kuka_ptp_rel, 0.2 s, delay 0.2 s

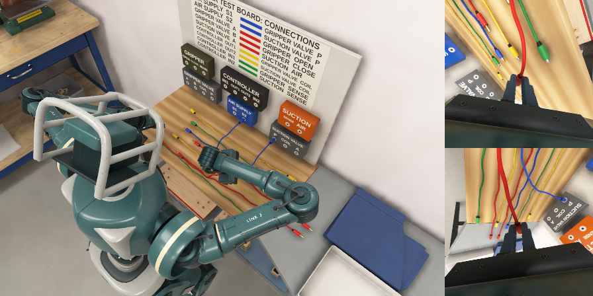R joints 104 34 -100 134 -112 100 -23, 393 -140 174, 52 -24 -82, 76 56 31, 13. L joints 14 94 -41 135 33 -40 112, 400 332 68, 65 -9 -75, -47 73 -50, 13. Torso joints 405. Base. Camera -78 -468 1105, 44 40 -81, 66 -75 -1

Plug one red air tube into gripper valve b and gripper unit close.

R: PTP_REL {A1 0.57, A2 -1.35, A3 1.29, A4 -0.25, A5 0.07, A6 -0.41, A7 -0.67}
R: GRIP(0.0)
L: PTP_REL {A1 -0.22, A2 1.55, A3 -0.37, A4 -0.55, A5 0.93, A6 3.95, A7 -1.19}
L: GRIP(0.0)
